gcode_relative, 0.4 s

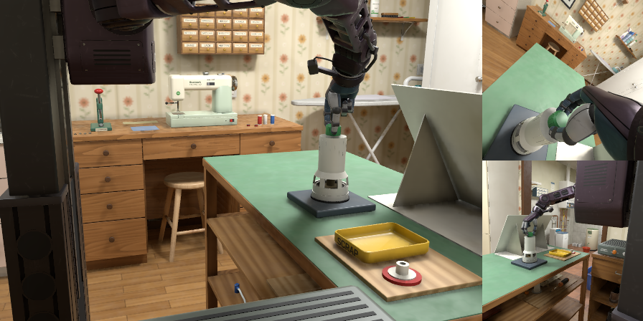R 497 -69 177, 0 -1 -100, 21 98 -1, 24, tips 15 21 104, 20 57 106, 5 58 105, -9 36 47, -18 35 43. Base. Camera 93 -977 334, 21 95 -23, 98 -21 0

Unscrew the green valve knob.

G91 G1 X-0.4 Y0.0 Z0.2 A0.2 B-0.2 C35.0 S8.6
M100 (thumb) -0.4 3.2 -1.0
M100 (index) 0.0 -1.3 -0.6
M100 (middle) -0.2 -1.3 -0.5
